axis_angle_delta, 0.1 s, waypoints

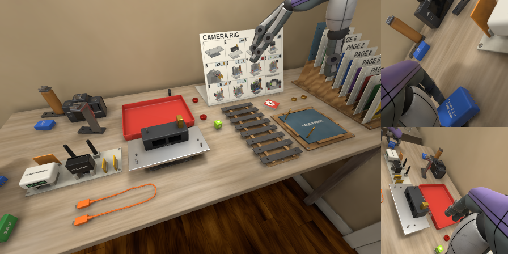R 394 -274 330, 0 0 -100, 76 64 0, 96, tips 15 -12 123, 21 106 124, 4 106 125, -13 107 122. L 579 457 17, 11 23 -97, -91 42 0, 20, tips 15 -22 124, 15 -69 125, 7 -44 67, -10 -41 59. Base. Head -18 43. Camera 183 -26 434, 70 -23 -68, -31 -95 0

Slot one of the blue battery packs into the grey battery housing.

right position: 0.0 0.0 0.0; rotation: -0.29 0.09 -0.95 0.2
left position: 0.0 0.0 1.0; gripper: 0.5; thumb: 0.1 -1.8 -0.4; index: 0.2 1.8 -0.5; middle: 0.0 0.0 -0.3; ring: 0.0 -0.1 -0.3
base: 0.0 0.0 0.0
head: 0.5 0.1
